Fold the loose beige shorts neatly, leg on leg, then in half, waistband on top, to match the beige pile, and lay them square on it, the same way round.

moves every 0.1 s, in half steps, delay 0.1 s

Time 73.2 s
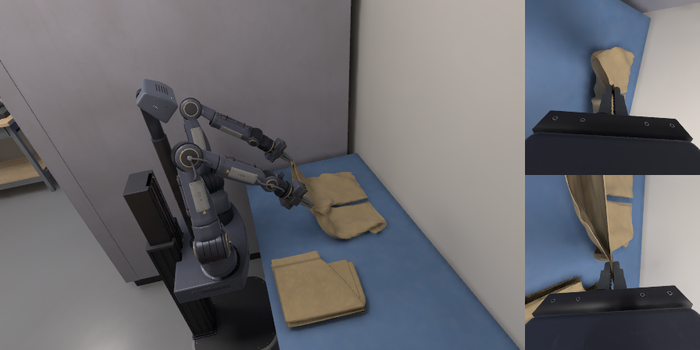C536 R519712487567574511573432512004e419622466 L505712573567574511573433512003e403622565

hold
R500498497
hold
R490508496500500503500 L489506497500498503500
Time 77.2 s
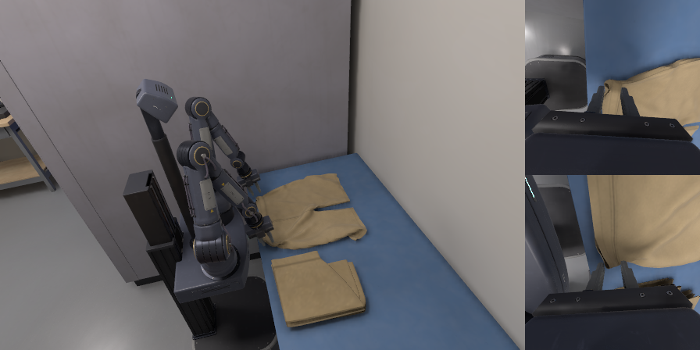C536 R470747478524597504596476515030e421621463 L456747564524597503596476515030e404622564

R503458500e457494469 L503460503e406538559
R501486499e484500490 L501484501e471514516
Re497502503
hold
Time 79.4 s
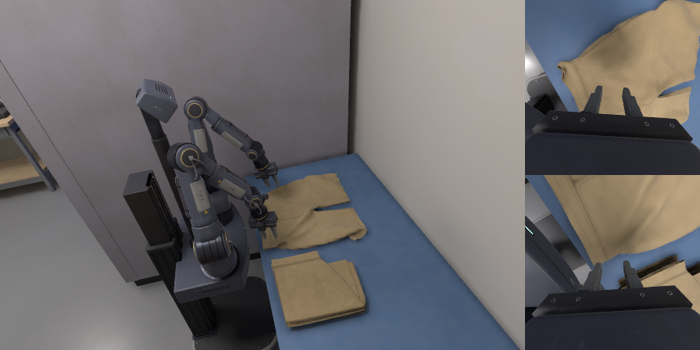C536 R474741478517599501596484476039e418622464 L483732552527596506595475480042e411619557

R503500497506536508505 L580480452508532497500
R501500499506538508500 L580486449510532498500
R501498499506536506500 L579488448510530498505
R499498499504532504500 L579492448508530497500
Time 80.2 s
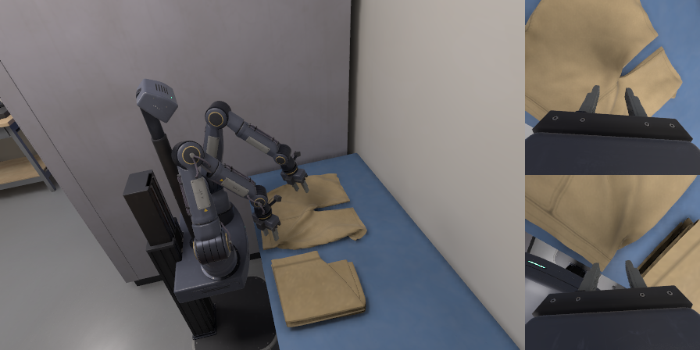C536 R475741478509600501574494433047e418624471 L517727530531595506576479438050e437622539

R497502500500526503500 L577502441511528497500
R497502500500526503500e503502508 L580504438510528496500
R497502500503526503504 L577506438510526496504
R497504497501526504500e511500503 L580506435511526497500
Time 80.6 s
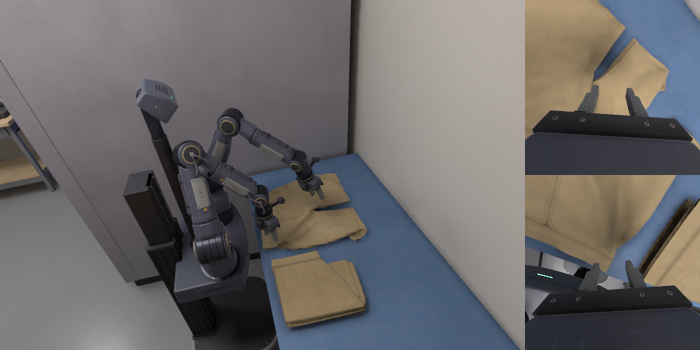C536 R475742478507600500560496420047e417626475 L533729518534594507561483423054e449628530

R497504497500526503505 L580508432511528497500
R496504499500526503500 L580512430511528497500
R497504500501526504500 L578514431511528497504
R497504500501526504500 L578516428511528497500
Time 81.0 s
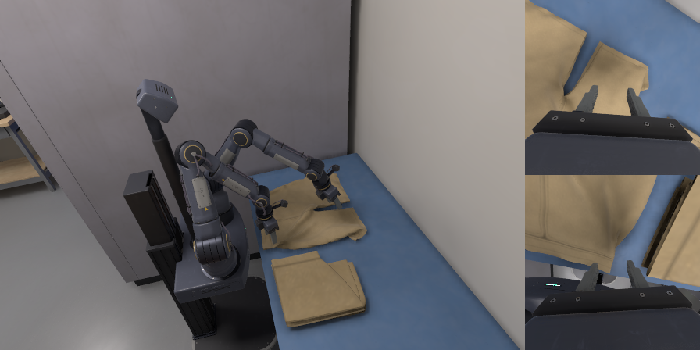C536 R474743478504600500542498409052e418627477 L552731502537593508542491410058e464641519

R497506500501528504500 L580520427510528496500
R496506499500528503500 L580524424510528496500
R496506499500524503503 L575522428510526496500
R496504501501520501500 L563520438508522497500
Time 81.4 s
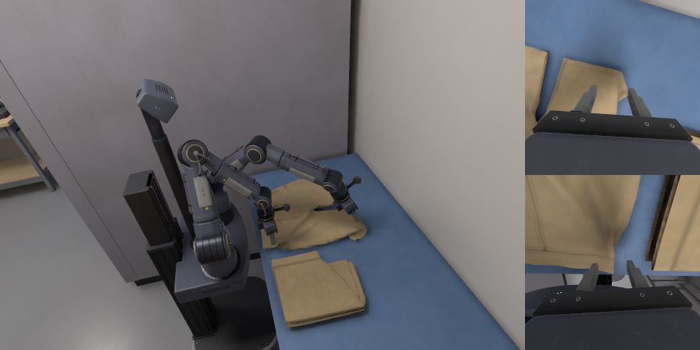C536 R474744477501600499525499403052e419629479 L566736488540591507526496403058e473653513

R497504500501516501500 L545516454506516497503
L524508476503510497500
hold
hold
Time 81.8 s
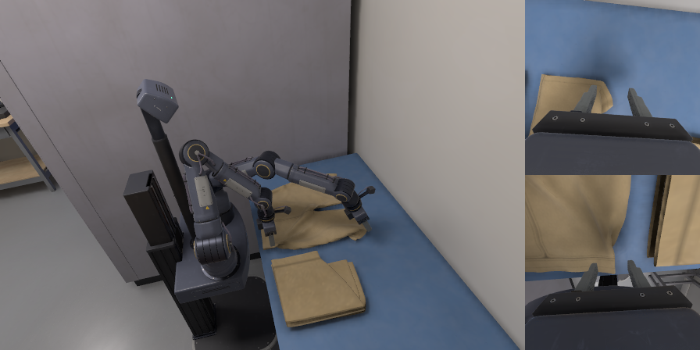C536 R474745477500600500516500401055e420630481 L575739480541591507516500401058e480668507

L497498500
L499498499
hold
hold
hold
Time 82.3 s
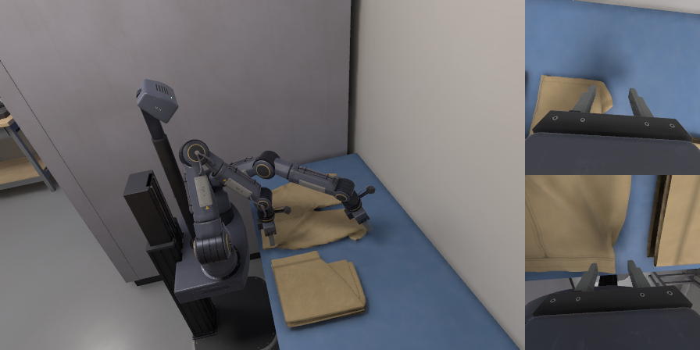C536 R474745477500600500516500401055e420629481 L575739480542591507516500401061e480668507

hold
hold
R496498501 L497498503
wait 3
R497498500 L496498499501506501500
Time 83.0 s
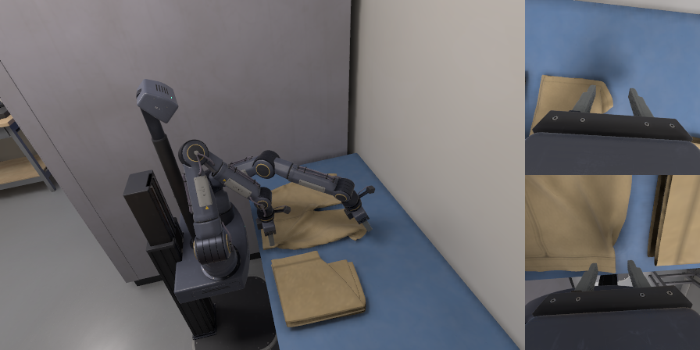C536 R473745478500600500516500401055e419629481 L574739480542591507516500401061e480668507

R494500500 L491498497501516504497
R492500500 L489500497503526506500
R489502500 L487502496503532508500
R489502500 L486504495503534508500
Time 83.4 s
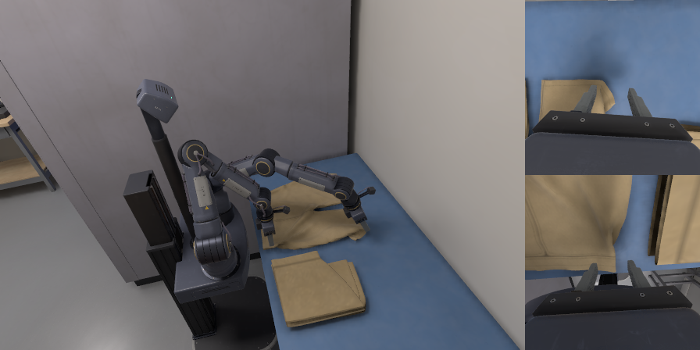C536 R473745478500600500516500401055e419629481 L573739480540592503503502400058e480667509

R489504500500500500497 L486504495503536508500
R490504499 L487506496503536508500
R492506500 L487508496503536508497
R492508500 L487510496503536508500
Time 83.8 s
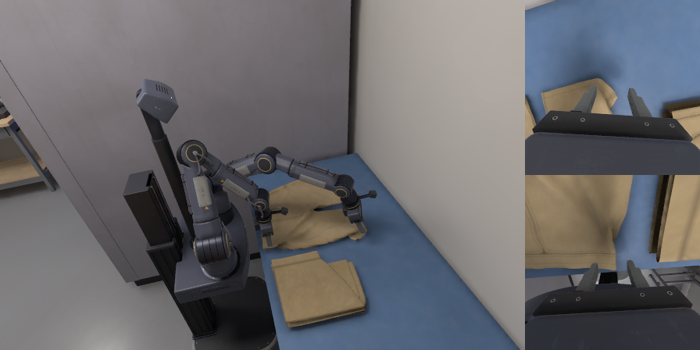C536 R471746477500600500516500401052e418629480 L571740478533594495476503403055e482667513

R492508500 L489510497503536508500
R492508500 L489512497504536510500
R492510500 L489514497504534510497
R492512500 L489514497503534508500
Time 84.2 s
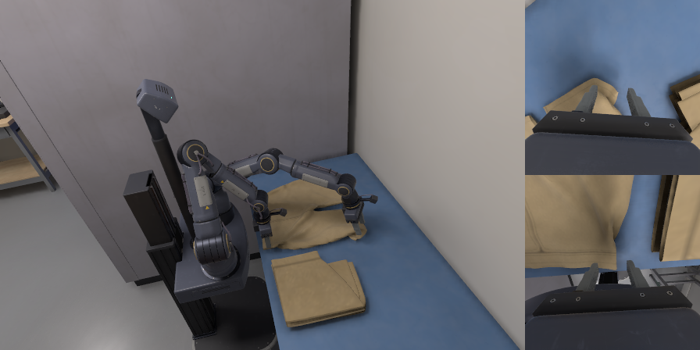C536 R469748478500600500516500401052e418630481 L569743478525596490451504413052e484670516

R493512502 L489514500503536508500
R493512502 L489516500503536508500
R494514500 L490518499503534508500
R494516500 L492522500502526507500
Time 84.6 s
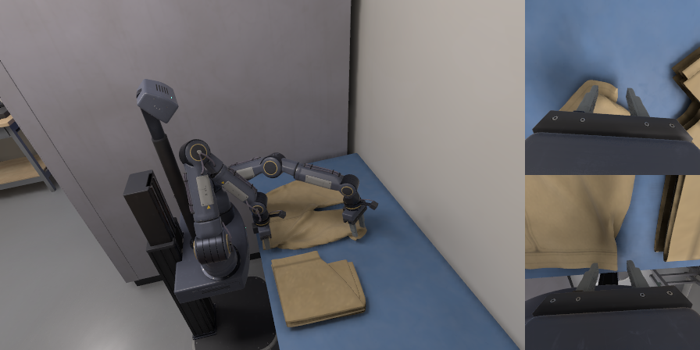C536 R468751478500600500516500401052e420630482 L567747478516598487430502428052e486676517

R496518501 L492528503501518504500
R494526503 L492538503501510501500
R496532501 L492546503
R496528501 L494542506
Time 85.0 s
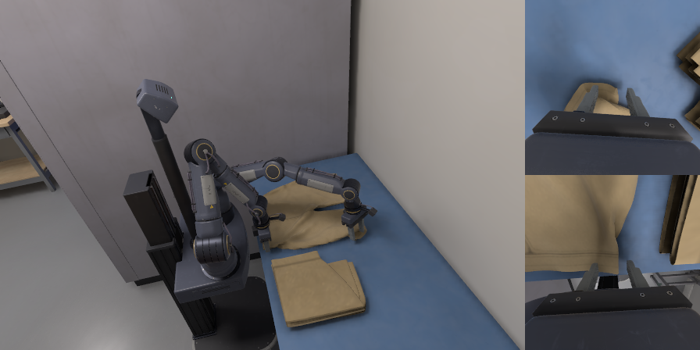C536 R467756478500600500516500401052e424631484 L565754478511598486422500437052e488681517

R497520500 L496532504
R497510500 L497516503
R497504500
hold
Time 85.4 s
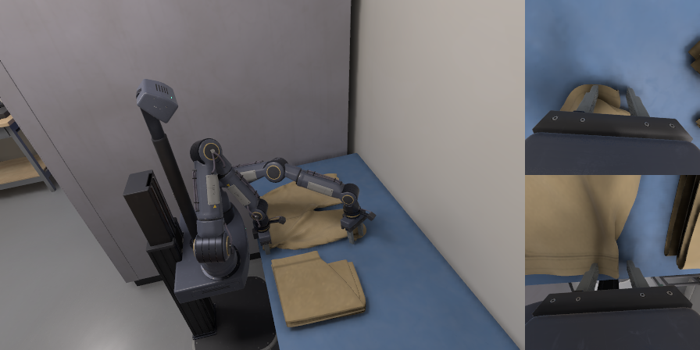C536 R467759478500600500516500401052e429632485 L565759479512598487423501437052e488683517

hold
R497504500499500501492 L497504500499500501492
hold
hold
hold
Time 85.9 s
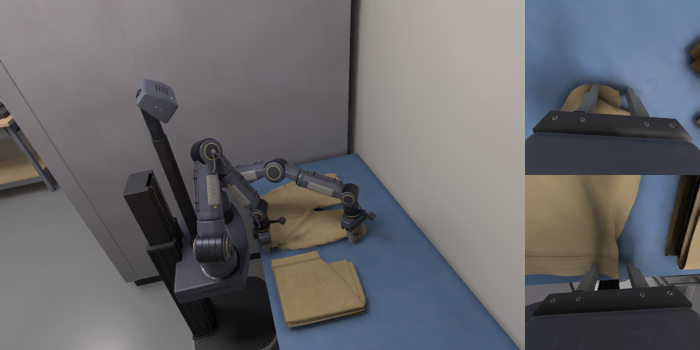C536 R467759478500600501516501401052e430632485 L565759479512598486422501437052e488683517

hold
hold
R499504499497500500494 L496506501500500503494
R499504501 L499506501
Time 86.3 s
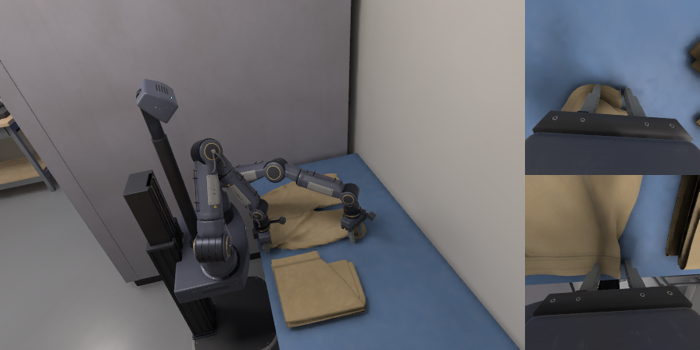C536 R467759479500600501516501401044e430632485 L565759479512598486423501437044e488683517

R499504504499500499493 L500504503500500500492
R499504507 L501504504
R497504506499500499493 L501506504500500503494
R497504506 L503506506
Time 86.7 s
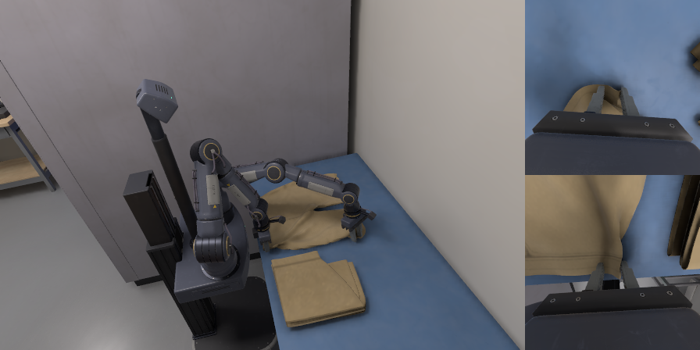C536 R467759480500600501516501401031e429632485 L566759479512598486422501437030e489684517

R497504506497500500493 L501504504500500500494
R497504506 L503504506
R497504506499500501494 L503506506500500500493
R496504507500500500500 L503506506
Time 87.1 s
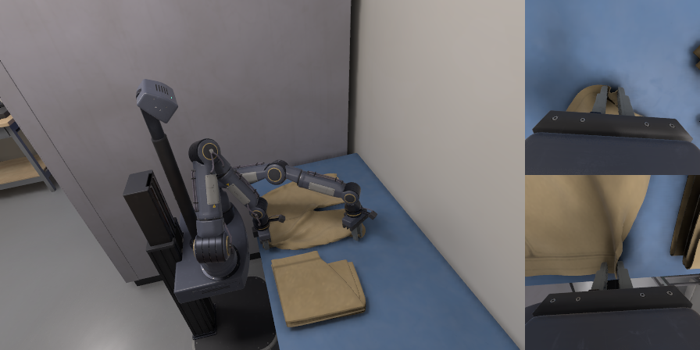C536 R467759481500600500516500401017e427633486 L567759480512598487422501437018e489686517

R496504507500500500496 L501504504499498501496
R497504509 L503504506
R497504509 L503504506500500500500
R497504509 L503506506
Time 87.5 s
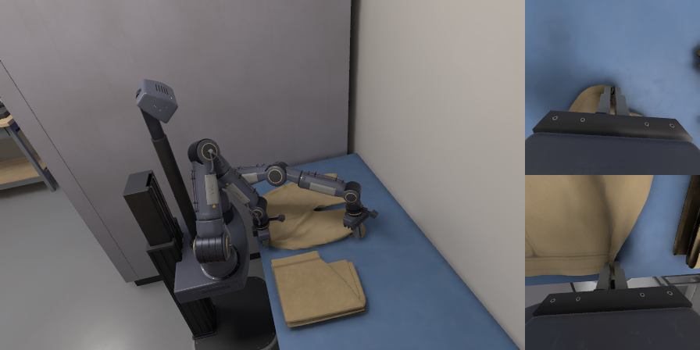C536 R467759482500600500516500401007e426634487 L568759481511598486423500437007e489688517

hold
R497504503
hold
hold
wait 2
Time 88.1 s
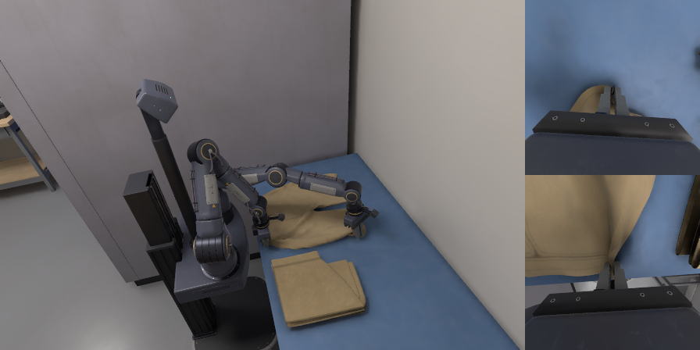C536 R467759483500600500516500401006e426634487 L569759482512598486422500437007e489689517

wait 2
Re513498498
Re522492488
Re528488483 L499504501500498500500
R499502501 L501500496500492500500
R497500500 L504496490497486497500
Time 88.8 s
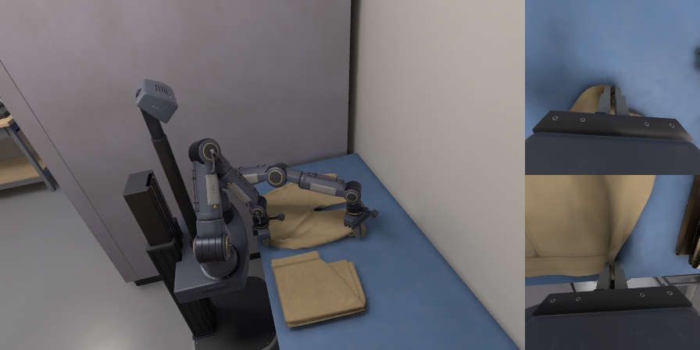C536 R467759483500600500516500401006e429632485 L569759482512598486423500437007e489689517

R496496501 L507488482494476494500
R496490501 L508480477493468493500
R497486500500500500495 L510474476491466492495
R497484500 L508472480491466492500
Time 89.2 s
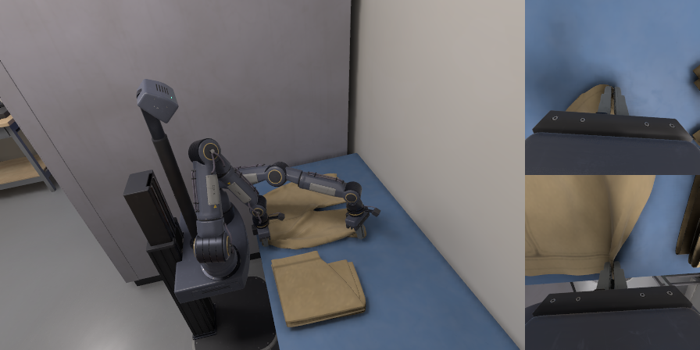C536 R466758483500600500516500401005e428631484 L570757479517598485434500425005e489687516

R497484503 L507472487490466493500
R497484503 L507472493491466492500
R499482501 L507472498493466490500
R499480501 L507470504493466490500
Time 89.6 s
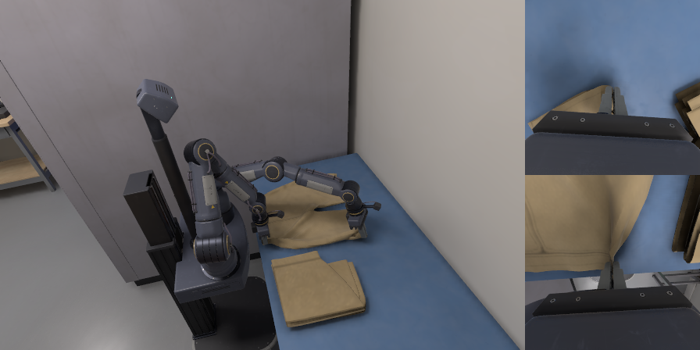C536 R466755484500600500516500401003e424630482 L572751475526595484454498411003e487679516

R499478504 L509468506493464490500
R497478506 L510468507494464489500
R496476507 L510468510494466489500
R497474509e486490480 L511464511494466489500
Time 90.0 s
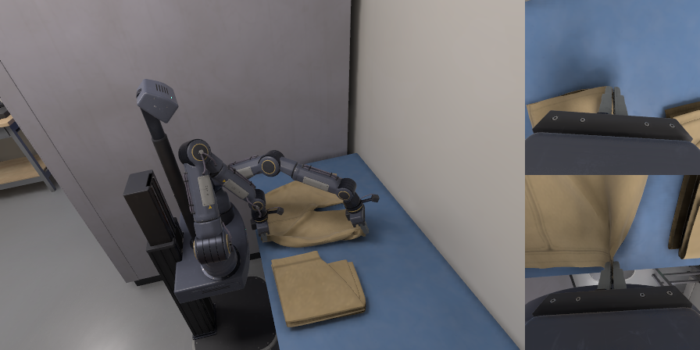C536 R466751484500600500516500401003e420629480 L575746476536592488478496403003e484672515

R499474510e491488477 L510464513494466489500
R499474510e493488476 L509464514496466490500
R496472513e497486472 L506460517500476492500
R496470516503500500500e501482465 L502456521504486496500
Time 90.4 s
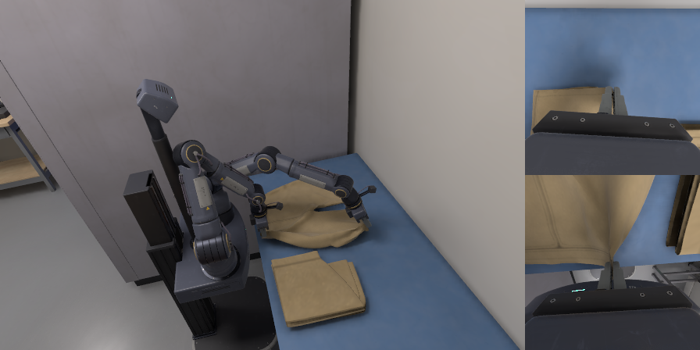C536 R466746486500600500516500401003e417627476 L577738479545589494502492400003e481666513

R496466521506500500500 L499450530506492500500
R496464524506500500500 L496444538506492500500
R495464528504500501500 L492444545506492500500
R493466530504500501500 L489446548506494500500
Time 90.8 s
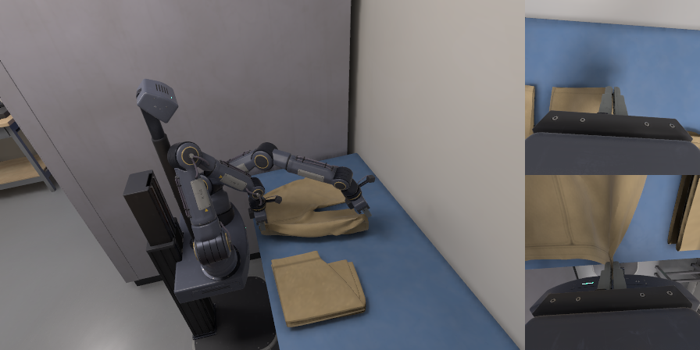C536 R466738491500600503516503401003e414623468 L577727486547588501510496401003e478659514

R495466534507500501500 L489448554504494501500
R495470534 L489454554504492501500
R495476534504500501500 L491462552
R493480533504500501500 L491470552503496500500
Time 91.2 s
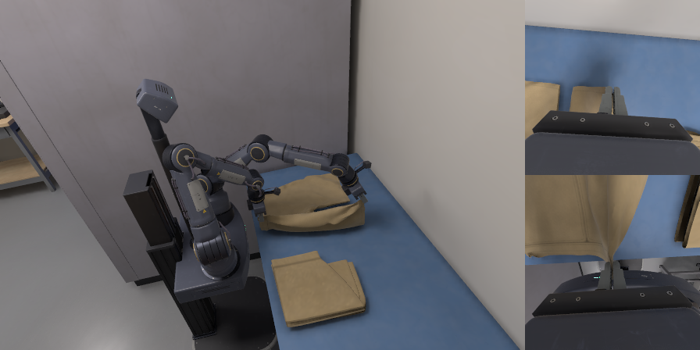C536 R465732497499600507516507402003e412623466 L576718495547588505514499401003e475654518

R493484533504500501500 L491474552
R493484533504500501500 L491476552
R493486535 L488476555
R492486537503500500500e507498498 L489478557
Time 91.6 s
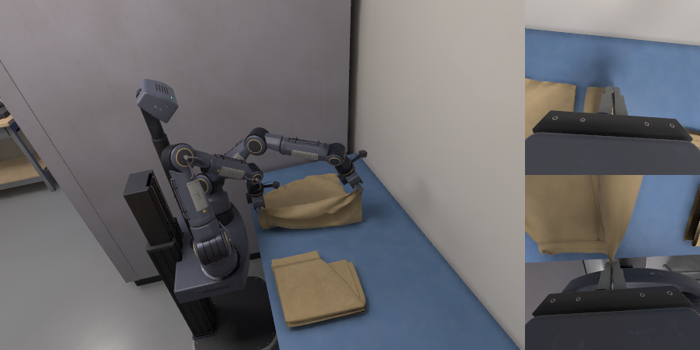C536 R464728504498600509516509402003e411623466 L575712506547588507516500401003e473648524

R492488537504500499500 L489480557
R493488538506500500500 L489482560
R493490538 L487484562
R492490540504500501500e509504511 L488484564
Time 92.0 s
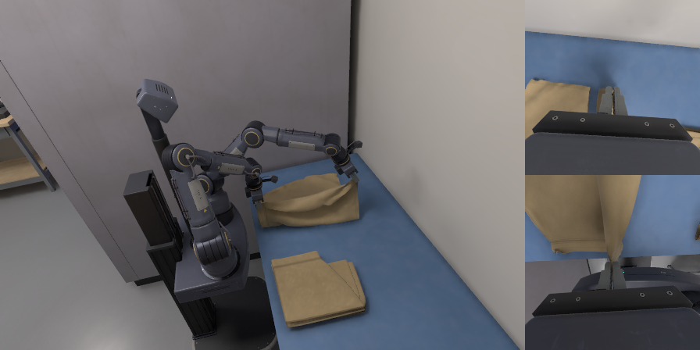C536 R463726512498599511516511402003e412623467 L573709519546588507516500401003e470644531

R492492543e516500507 L487488565
R493494541e513502510 L487492562
R493496533503500500500 L488494552
R493498524 L492496540
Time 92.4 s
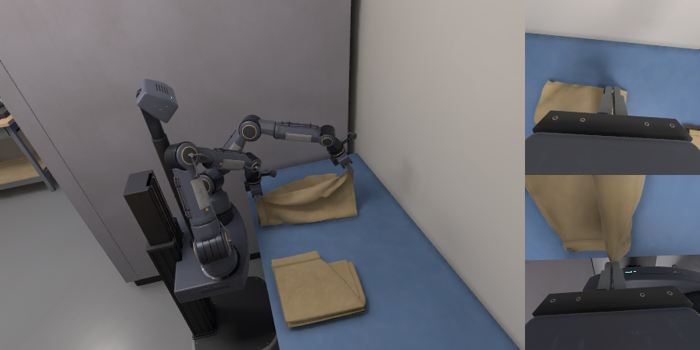C536 R462725521498599513516513402003e414624470 L571706532546588507516500401003e467641539

R494498511503500500500 L495498520
hold
R499498499 L499498499
hold
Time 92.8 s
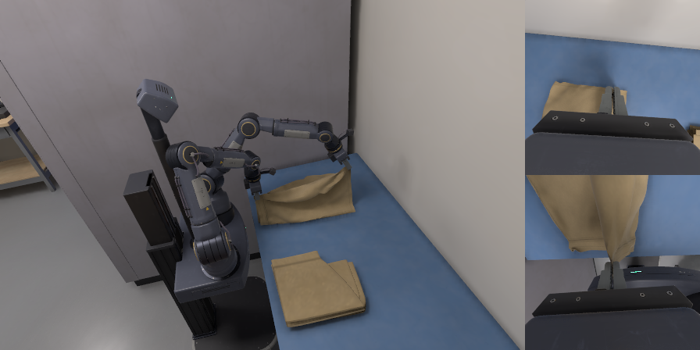C536 R462724524498599514516514402003e414625471 L570706538546588507516499401003e466640542

hold
hold
hold
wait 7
R497500509 L496500513
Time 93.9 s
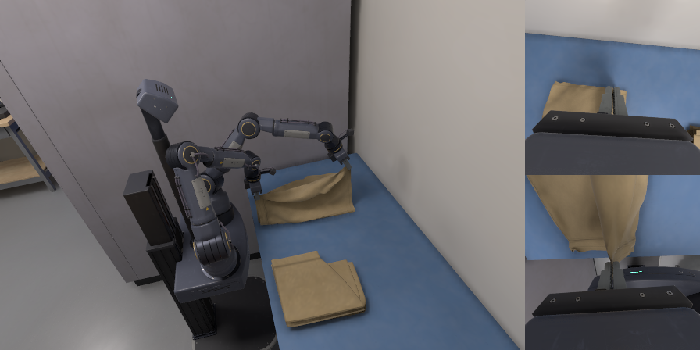C536 R462724524498599514516514402003e414625471 L570706538546588507516500401003e466640542

R495502520e511502508 L493504530499500499500
R493504533503500500500e520502511 L492510548496500499500
R492508540504500501500 L491514561494500500500
R492512543504500501500 L491516564493502499500
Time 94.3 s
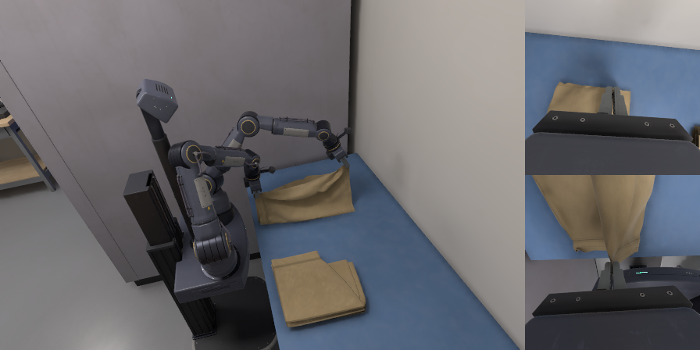C536 R461725529498599515516515402003e415625472 L569708545547588505516498401003e465640546

R491514544506500500500 L489520562
R492514543506500500500 L489524562494502497500
R493514541506500500500e516512524 L489526560493502499500
R495518537504500501500e524510521 L491526558494500500500
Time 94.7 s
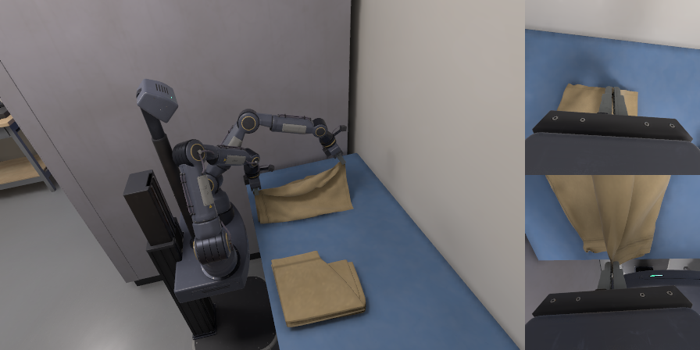C536 R460728538497598517516517403003e417628478 L567713559548588501514493401003e464641555

R493520535504500501500e520512522 L492528554494500500500
R493522533506500500500e513514524 L492532551494502500500
R492524534506500500500 L491538552494502500500
R493528533 L491542550493500502500
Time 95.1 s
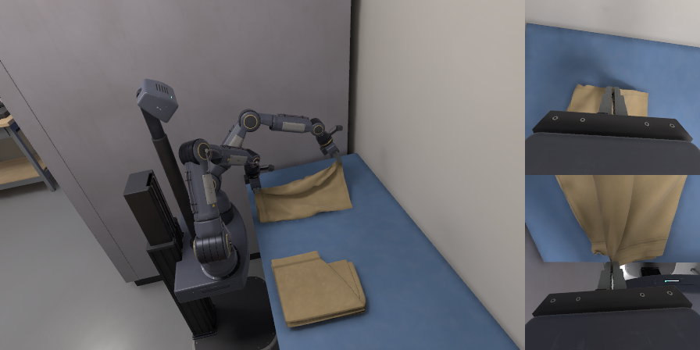C536 R459734547497598520516520403003e421632485 L566721572547588496513488402003e464645566

R495532531504500501500 L492546548493500502500
R495534531506500500500 L492548548493502502500
R495534528506500500500 L493548544494502500500
R495534528 L492550543493502502500
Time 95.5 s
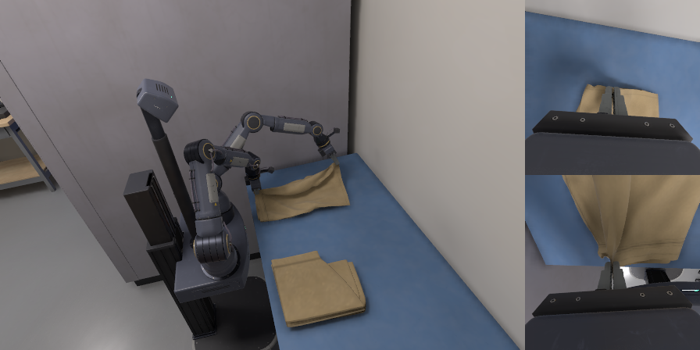C536 R458740553497597522516523404003e422635489 L565730582546588491512484402003e465650572

R495534528504500501500 L493550538493502502500
R495536528504500501500 L493552541493502502500
R496538527 L495554540494500500500
R497538523503500500500 L496558533494500500500
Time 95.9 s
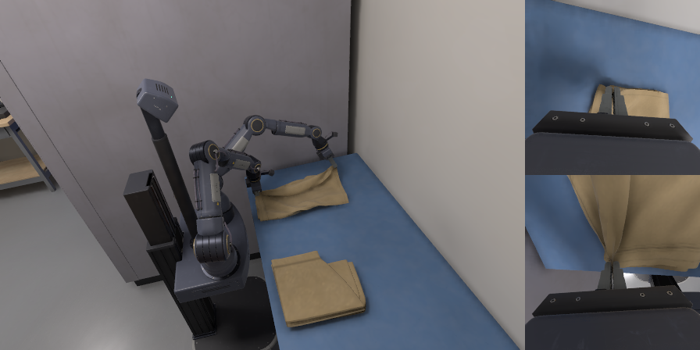C536 R458748560496597524515525404003e424640495 L564741590545588486511479403003e467659579

R496538518 L496558524494500500500
R499532513503500500500 L496550516
R499524507 L497534509
R499512501 L499518501
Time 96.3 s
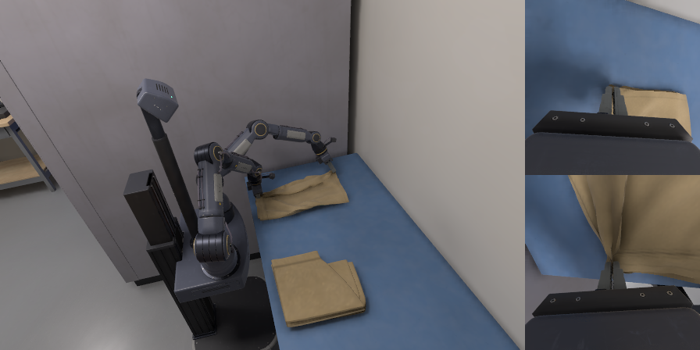C536 R457756564496597525516526405003e427646501 L564753595544588483511476403003e469669584

hold
hold
hold
hold
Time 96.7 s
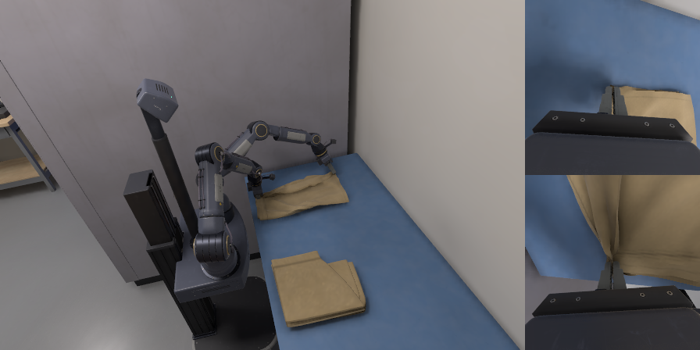C536 R457757564496597525516526405003e427646501 L564754596544588484511476403003e469669585

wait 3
R497500500500500500511 L499498499500502500511
R497498503500500500521 L499498501500502500521
R497498506 L497500506500500500500
R497496509501500499525 L497500509500498500525
R497494509 L497498509
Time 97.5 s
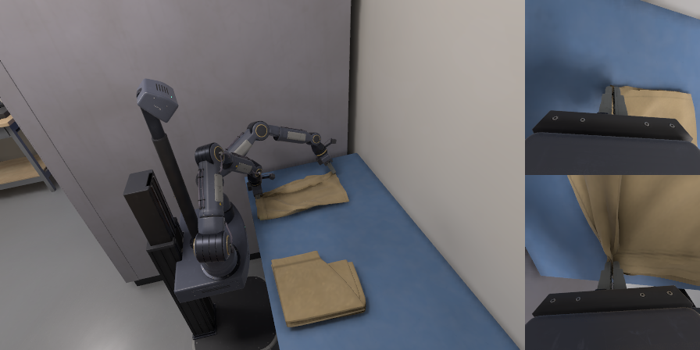C536 R457756565496597525515525405017e426647502 L564755597544588483511476403014e469670585

R497492509 L497494506
R497484506 L497486503
R499474504 L499476504
R499460504e490488490 L499462504
